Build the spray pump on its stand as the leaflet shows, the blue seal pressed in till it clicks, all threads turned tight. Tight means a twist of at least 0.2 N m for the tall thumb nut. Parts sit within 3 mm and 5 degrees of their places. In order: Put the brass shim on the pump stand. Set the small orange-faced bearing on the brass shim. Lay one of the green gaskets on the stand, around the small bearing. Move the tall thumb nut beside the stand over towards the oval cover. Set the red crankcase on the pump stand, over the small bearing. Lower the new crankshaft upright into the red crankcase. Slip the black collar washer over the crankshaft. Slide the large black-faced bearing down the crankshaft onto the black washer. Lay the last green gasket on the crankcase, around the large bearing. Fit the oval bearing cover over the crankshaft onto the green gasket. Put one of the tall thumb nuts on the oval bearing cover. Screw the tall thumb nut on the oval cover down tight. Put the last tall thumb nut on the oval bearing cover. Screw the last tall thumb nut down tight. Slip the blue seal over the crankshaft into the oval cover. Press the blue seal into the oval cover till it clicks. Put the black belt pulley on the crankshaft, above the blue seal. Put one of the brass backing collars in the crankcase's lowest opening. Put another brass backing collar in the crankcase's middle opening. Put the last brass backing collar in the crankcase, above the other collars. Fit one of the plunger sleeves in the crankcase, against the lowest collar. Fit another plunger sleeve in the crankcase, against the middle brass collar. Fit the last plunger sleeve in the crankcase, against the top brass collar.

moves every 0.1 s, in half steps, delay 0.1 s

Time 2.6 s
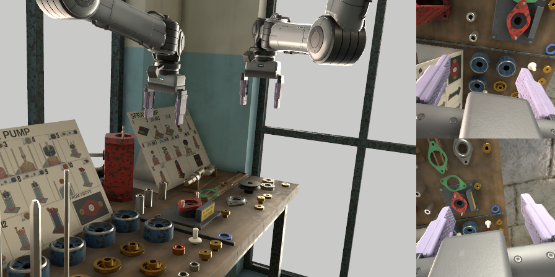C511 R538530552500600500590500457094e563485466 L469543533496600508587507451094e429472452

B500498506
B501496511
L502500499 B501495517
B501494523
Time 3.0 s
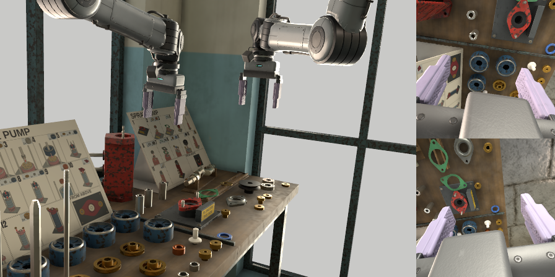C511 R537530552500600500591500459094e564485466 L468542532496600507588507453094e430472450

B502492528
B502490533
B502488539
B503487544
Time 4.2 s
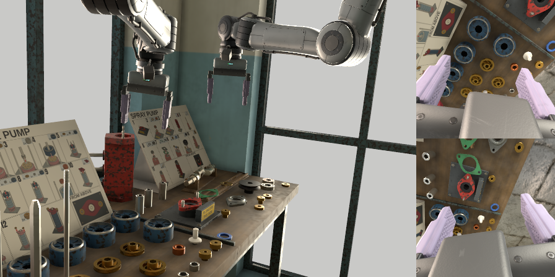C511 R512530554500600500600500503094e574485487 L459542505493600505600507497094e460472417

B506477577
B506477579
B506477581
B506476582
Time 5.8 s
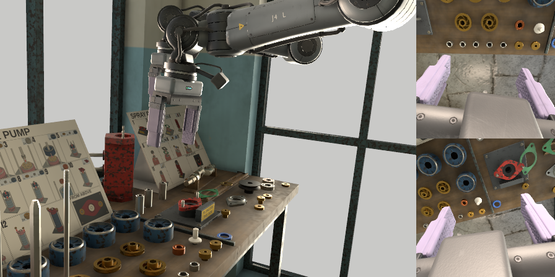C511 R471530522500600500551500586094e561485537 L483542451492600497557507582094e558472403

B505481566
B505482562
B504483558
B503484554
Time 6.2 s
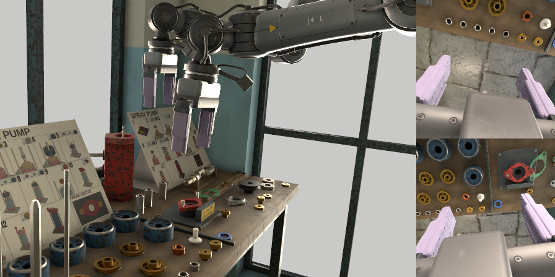C511 R467530510500600500531500595094e550485546 L495542444493600495538507592094e580472415

B503485550
B503487545
B503488540
B502490534
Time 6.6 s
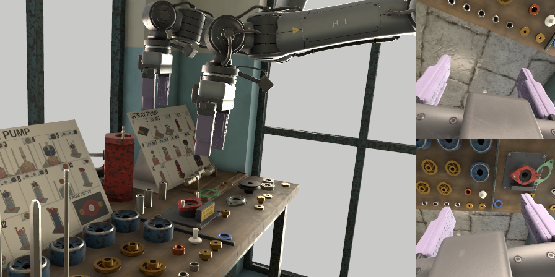C511 R467530503500600500519500598094e545485549 L502542441494600494525507596094e590472422

B502491529
B501493524
B501495519
B501496513
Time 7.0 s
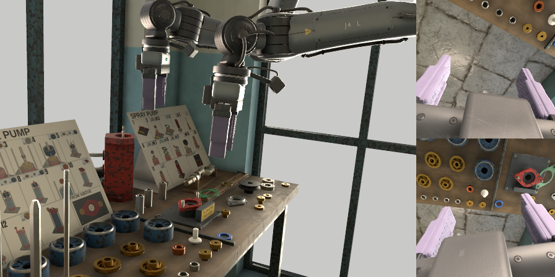C511 R467530498500600500510500599094e540485551 L508542439494600494517507598094e597472429

B500498507
hold
hold
hold
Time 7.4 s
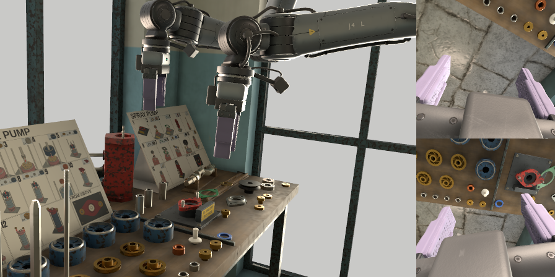C511 R467530497500600500509500600094e539485551 L509542439494600494515507599094e598472430

hold
hold
hold
R500508500e500508500 L500508500e500508500
R500520500e500520500 L500520500e500520500
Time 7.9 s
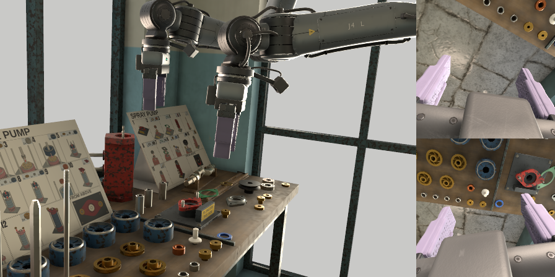C511 R467530497500600500509500600094e539485551 L509543439494600494515507599094e598472430

R500528500e500528500 L500526500e500528500
R500522500e500524500 L500522500e500524497
R500510500e500512500 L500512500e500512497
hold
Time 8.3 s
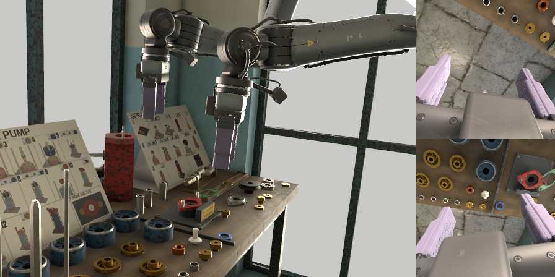C511 R467535497500600500509500600094e539490551 L509548439494600494515507599094e598477430

L500500500
hold
hold
R508508519502500510461
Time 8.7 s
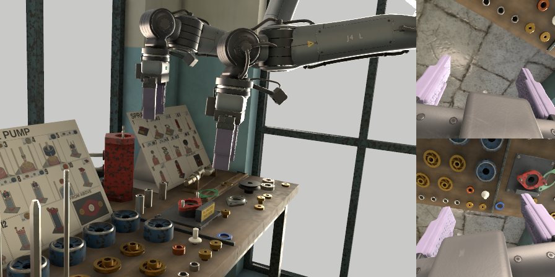C511 R467535497500600500509500600094e539490551 L509548439494600494515507599094e599477430

R518518543504502519500
R535530571503504522500
R543536585503506522500
R550542595502510516500
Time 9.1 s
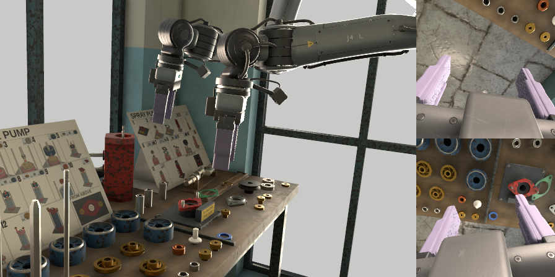C511 R473541511484599503512499599065e548493571 L509548439494600494515507599094e599477431

R551542596499512513500
R552542595497514510500
R551544596496514505500
R551544596496516501500
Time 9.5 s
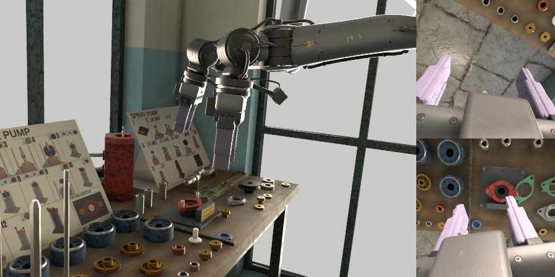C511 R484549530478597503520501598055e560491587 L509548439494600494515507599094e599477431

R551542596496518498500
R550542599497522495500
R549542597495522493500
R549544597496524491500
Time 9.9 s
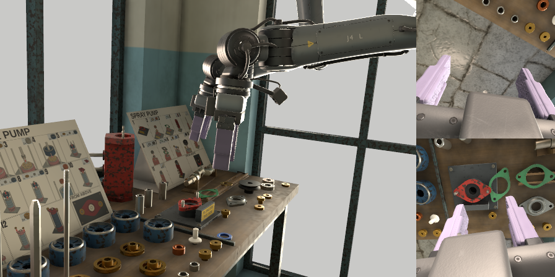C511 R496559554481598503536504593055e588486586 L509548439494600494515507599094e599477431

R549544600496524491500e560488433
R547544601496524488500e535494429
R550544602497526485500e511502426
R549546600496526483500e489510436
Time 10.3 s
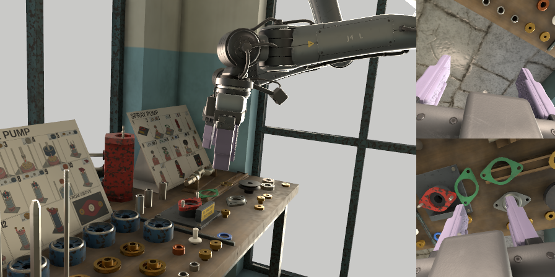C511 R506568573490599502551504586055e597485573 L509548439494600494515507599094e599477431

R547548601497524485500
R543548602498518490500
R539550600500510493500
R534556593
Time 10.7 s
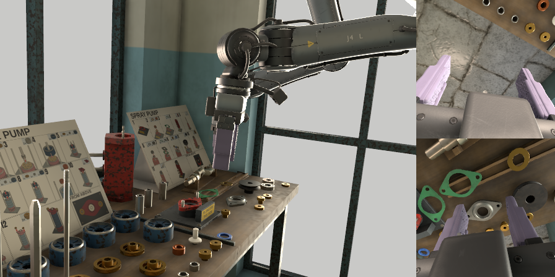C511 R516579595499600500564501577055e592487563 L509548439494600494515507599094e599477430

R528562585
R519560558
R509552530
R504530509500500500500
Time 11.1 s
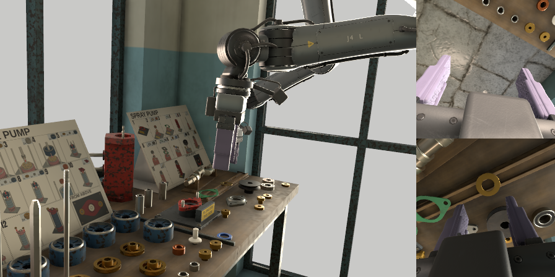C511 R522594611500600500565500576055e585490572 L509548439494600494515507599094e599477430

R500508503
hold
hold
R500526500
R500552503
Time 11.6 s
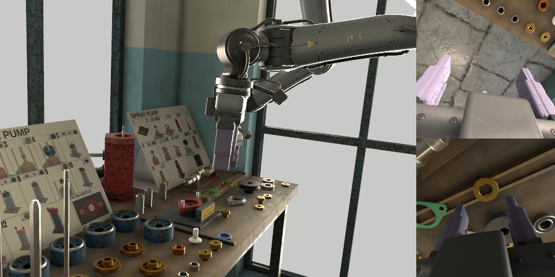C511 R522595611500600500565500576055e585490573 L509548439494600494515507599094e599477430

R497558502
R497552502
R500540500
R501526502
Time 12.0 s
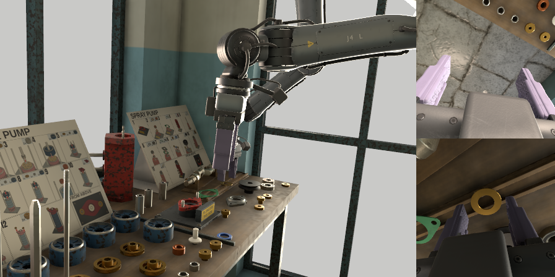C511 R521607612500600500565500576055e578491577 L509548439494600494515507599094e599477430

R503512500
R500504500
R499502498500500500486
hold
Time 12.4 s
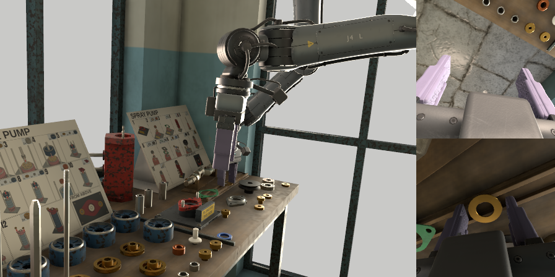C511 R522610612500600500565500576055e576492578 L509548439494600494515507599094e599477430

hold
hold
hold
hold
hold
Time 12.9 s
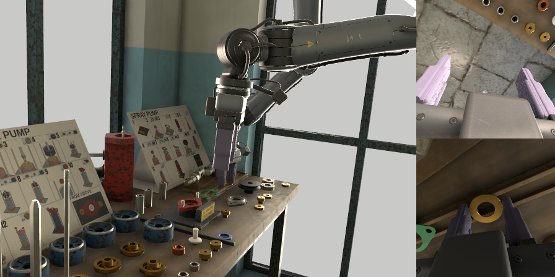C511 R521610612500600500565500576046e576492578 L509548439494600494515507599094e599477430

hold
R500502497500500500493
R500502497500500500504
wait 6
R499482491500498500500
R493460480500494500500
R481450452499488498500
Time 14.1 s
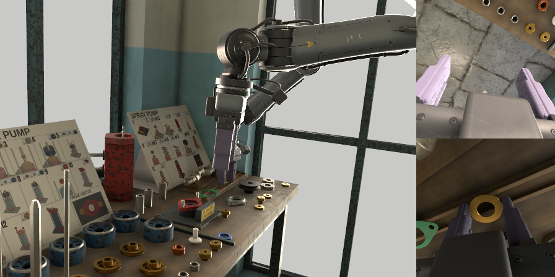C511 R521607611500600500564500577045e577491578 L509548439494600494515507599094e599477430

R469450424499480498500
R458454402499474498500
R457460394499472498500
R454466390497472500500
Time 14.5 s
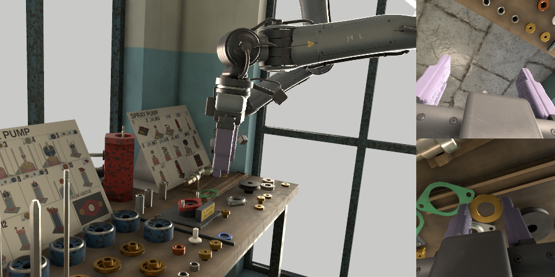C511 R514596593501600500550500586045e584490572 L509548439494600494515507599094e598477430

R455472387497472500500
R456478386498470501500
R456484386500468500500
R455492385500466500500
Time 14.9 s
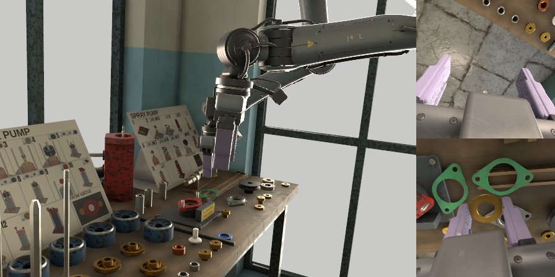C511 R503590565501600499527500596045e581491571 L509548439494600494515507599094e599477430

R455500385498464501500
R458512392500464503500
R464524401501464502500
R474532428501474502500
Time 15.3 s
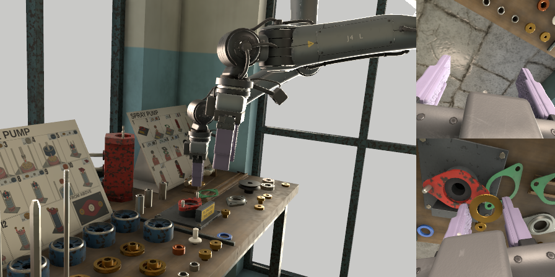C511 R494592544501600500503500600045e571493571 L509548439494600494515507599094e599477430

R484532457500486503500
R495524482498492501500
R498516494
hold
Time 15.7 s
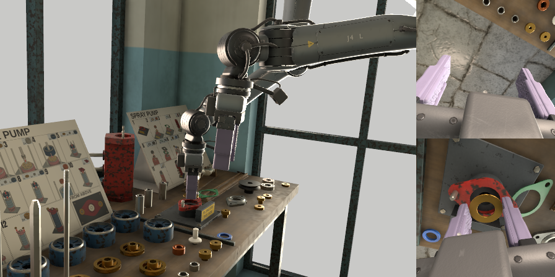C511 R491598535500600500492500600045e560494568 L509548439494600494515507599094e599477430

hold
hold
R500510500
R500520500
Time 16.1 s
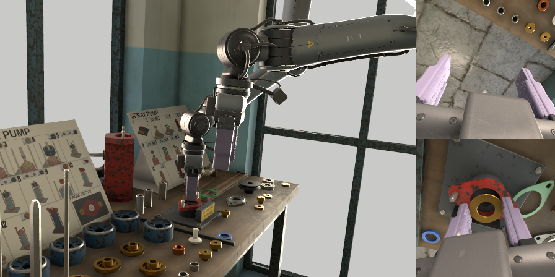C511 R491599535500600500492500600045e560494568 L509548439494600494515507599094e599477430

R499520498
R499514498
hold
hold
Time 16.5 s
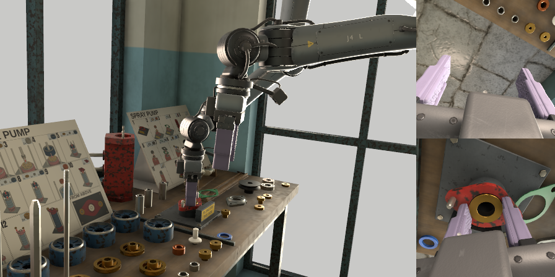C511 R491603535500600500492500600045e557494566 L509548439494600494515507599094e599477430

hold
R500502500500500500510
hold
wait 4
R501500502
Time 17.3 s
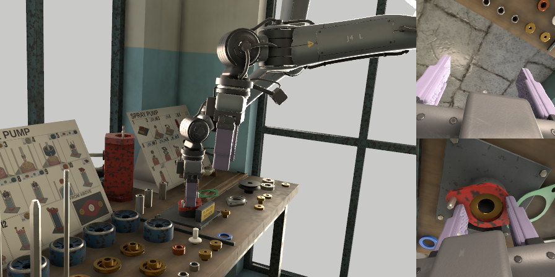C511 R491603535500600500492500600055e557494566 L509548439494600494515507599094e599477430

hold
hold
hold
R500474500500502500500
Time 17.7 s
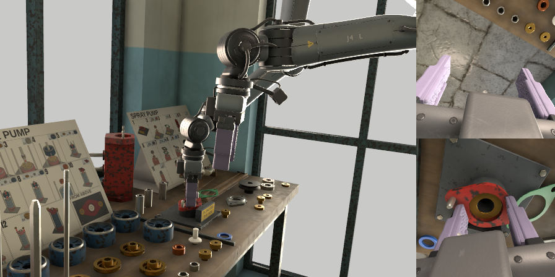C511 R491603535500600500492500600055e557494567 L509548439494600494515507599094e599477430

R505446507500504497500
R524442530498512494500
R542450556497522492500
R560460582497528492500
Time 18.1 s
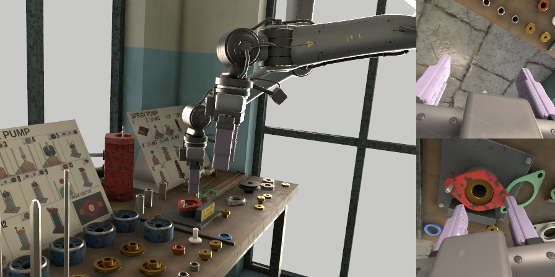C511 R494592539502600499499501600055e565494569 L509548439494600494515507599094e599477430

R570468595498528494500
R574474602500526493500
R575480603501526494500
R575488603502524496500e566476490
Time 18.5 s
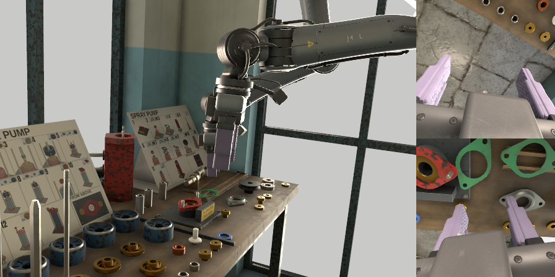C511 R510585560507600497519502598055e584490569 L509548439494600494515507599094e599477430

R577494605502522499500
R574496605502522499500
R574500602502522499500
R574506602503520500500
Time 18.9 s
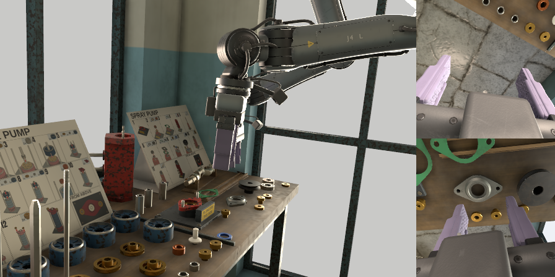C511 R528584586507600496538501592055e598485563 L509548439494600494515507599094e599477430

R575510603503520500500
R575514603504520502500
R573518603504520502500
R573522603504518502500
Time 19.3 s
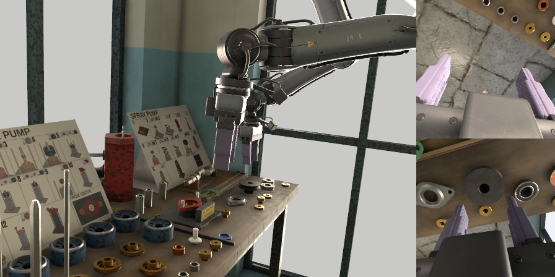C511 R543586605505600497550500587055e599484561 L509548439494600494515507599094e599477430

R570526600503518505500
R568534596505520507500
R564542587503518505500
R546548565502512503500
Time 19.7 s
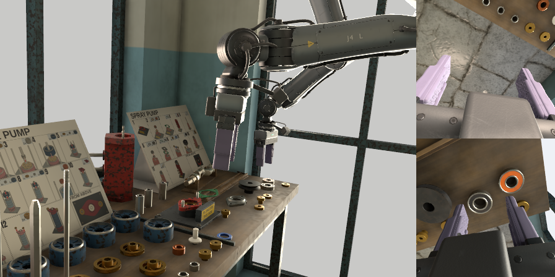C511 R559593627501600499562500578055e598485569 L509548439494600494515507599094e599477430

R527546542
R514528517
hold
hold
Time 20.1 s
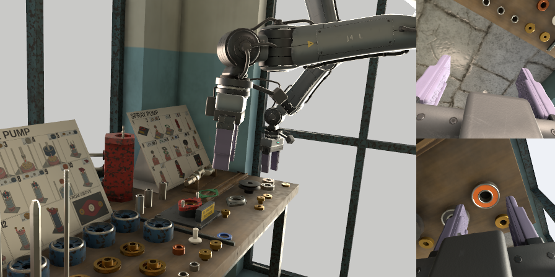C511 R564601635500600499565500576055e594486579 L509548439494600494515507599094e599477430

R499500498
hold
hold
R500528500
R498552501501500502500
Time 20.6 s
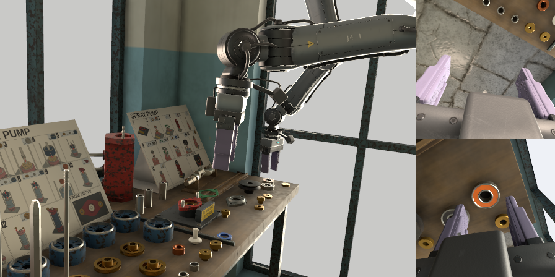C511 R564601635500600500565500576055e594486579 L509548439494600494515507599094e599477430

R497548500
R500532500
R501516502
hold
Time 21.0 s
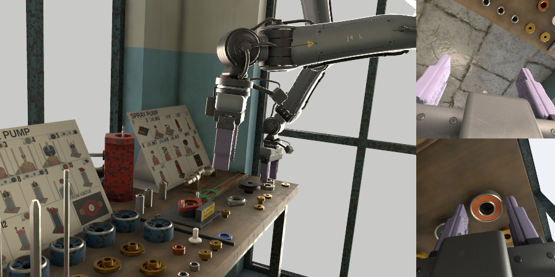C511 R564611635500600500565500576055e588487584 L509548439494600494515507599094e599477430

R500500500
R499500498500500500482
hold
R500500500
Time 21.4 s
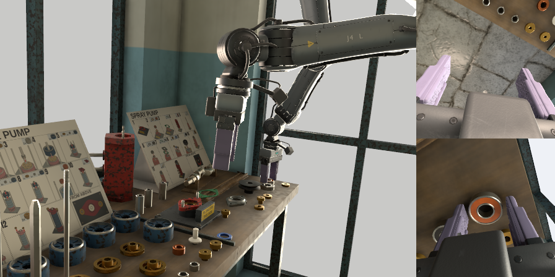C511 R564611635500600500565500576055e587487584 L509548439494600494515507599094e599477430

hold
hold
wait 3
R495478493500498500500
R487456482499494498500
